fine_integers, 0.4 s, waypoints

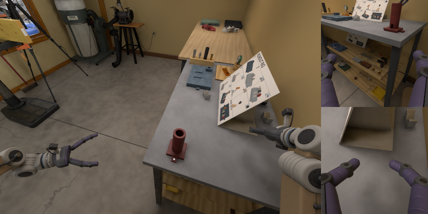R 426 -399 952, 67 -16 -73, -24 -97 -1, 49, tips 0 -33 146, 0 33 146. L 397 289 861, 35 -93 -7, -93 -36 5, 126, tips 0 75 146, 0 -74 147. Base. Head 1 44. Camera 101 2 1395, 72 1 -69, 1 -100 0
42618,-39880,95192,28267,-3454,11281,4942,0,-3322,14553,0,3280,14638,39677,28937,86136,15462,-10109,13910,12610,0,7457,14601,0,-7409,14653,0,0,0,94,7608

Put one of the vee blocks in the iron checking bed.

44267,-48533,93948,27766,-4875,10689,4949,0,-3343,14557,0,3311,14643,39687,28939,86102,15466,-10123,13916,12610,0,7458,14600,0,-7410,14652,-2,-14,3,94,7608
